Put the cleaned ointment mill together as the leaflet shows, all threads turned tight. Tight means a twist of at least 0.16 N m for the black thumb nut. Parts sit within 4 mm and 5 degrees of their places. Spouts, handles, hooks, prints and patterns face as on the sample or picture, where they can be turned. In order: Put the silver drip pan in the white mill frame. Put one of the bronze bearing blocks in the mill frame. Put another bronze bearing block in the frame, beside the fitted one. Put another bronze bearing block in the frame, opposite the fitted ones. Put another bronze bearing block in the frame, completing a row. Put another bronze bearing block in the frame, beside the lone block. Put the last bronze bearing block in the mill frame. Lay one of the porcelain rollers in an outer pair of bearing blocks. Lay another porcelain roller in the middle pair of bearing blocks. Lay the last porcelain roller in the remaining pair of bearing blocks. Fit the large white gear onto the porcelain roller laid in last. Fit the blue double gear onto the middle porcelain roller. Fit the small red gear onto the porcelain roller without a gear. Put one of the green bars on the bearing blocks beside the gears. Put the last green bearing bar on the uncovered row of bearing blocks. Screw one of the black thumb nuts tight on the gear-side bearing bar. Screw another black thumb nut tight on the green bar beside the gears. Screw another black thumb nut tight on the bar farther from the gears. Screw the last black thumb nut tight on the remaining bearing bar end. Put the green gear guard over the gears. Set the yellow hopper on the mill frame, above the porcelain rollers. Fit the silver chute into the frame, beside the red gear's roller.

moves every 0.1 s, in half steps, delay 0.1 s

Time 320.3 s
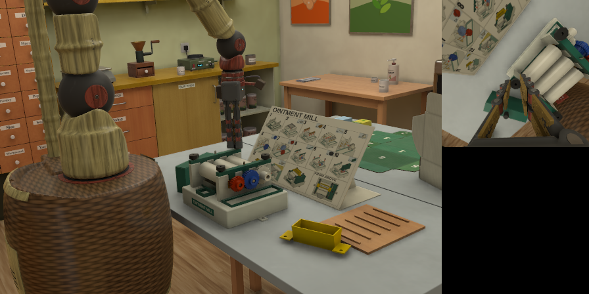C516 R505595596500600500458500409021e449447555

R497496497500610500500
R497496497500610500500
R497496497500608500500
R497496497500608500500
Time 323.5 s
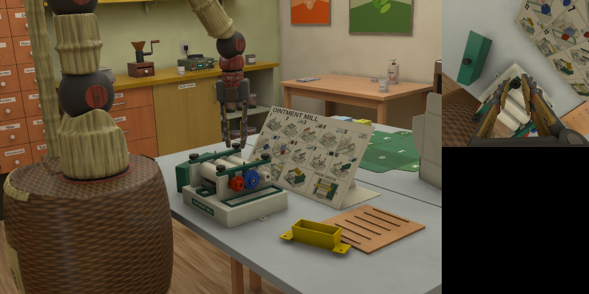C516 R505595596500600499600500497029e449447555

R499496496502390500500
R499496496500390500500
R500498498500390500500
R500498498500390500500
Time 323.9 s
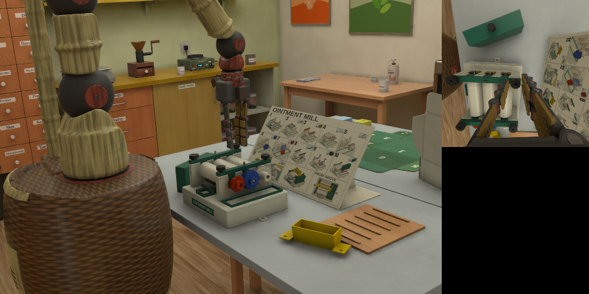C516 R505595596500600500563500578029e449447555

R500498498500390500500
R500496498500390500500
R499496496500390500500
R499496496500390500500
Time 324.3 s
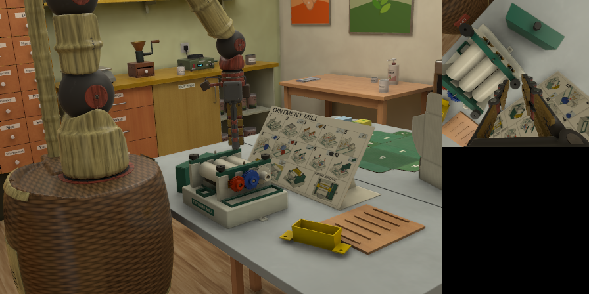C516 R505595596500600500486500599029e449447555

R498498499500390500500
R500498498500390500500
R500498498500390500500
R500496498500390500500
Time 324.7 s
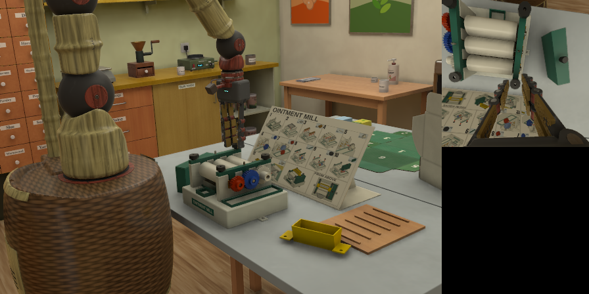C516 R505595596500600500418500558029e449447555

R500496498500390500500
R499496496500392500500
R499498496500392500500
R500498498500390500500
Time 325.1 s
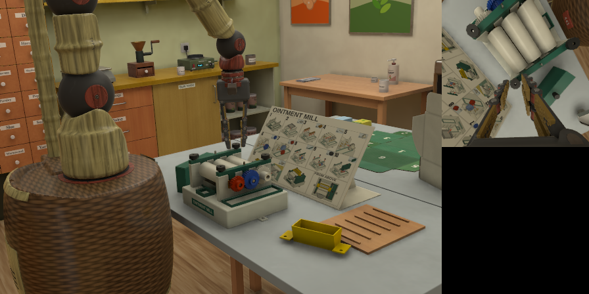C516 R505595596500600499402500481029e449447555

R500498498500390500500
R498496499500390500500
R497496497502390500500
R500496498502390501500
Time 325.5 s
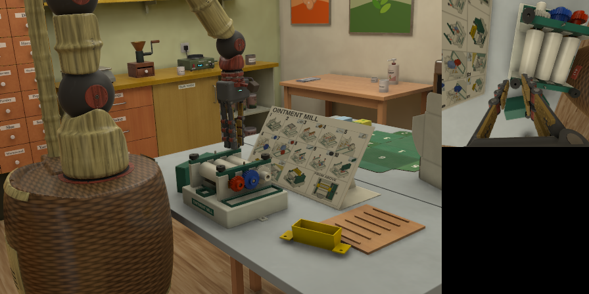C516 R505595596500600500447500415029e449447555

R500498498500390500500
R500498498500390500500
R499498496500398500482
R499496496500436500500
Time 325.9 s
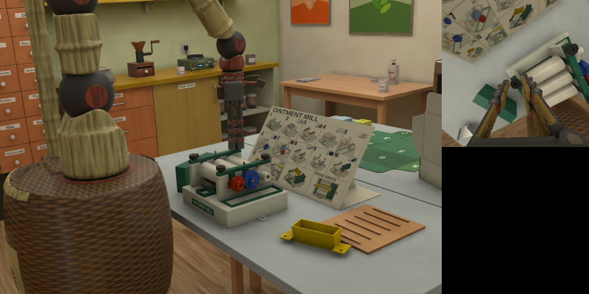C516 R505595596500600500516500401029e449447555

hold
hold
hold
hold
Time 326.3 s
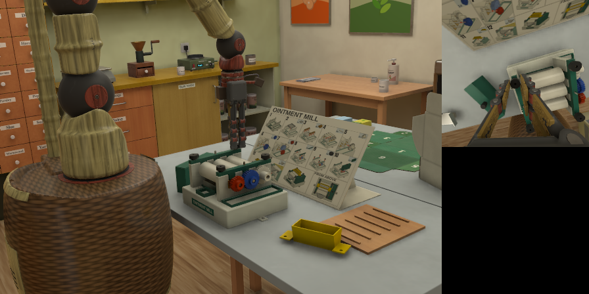C516 R505595596500600499534499406022e449447555

hold
hold
hold
R500496498502544500500
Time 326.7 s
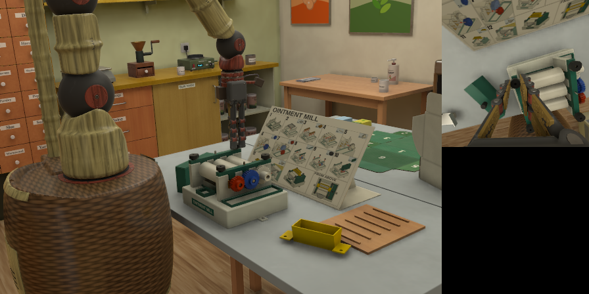C516 R505595596500600499533499406021e449447555

R500496498502590500500
R500496498500608500500
R500496498500610500500
R500496498500610500500
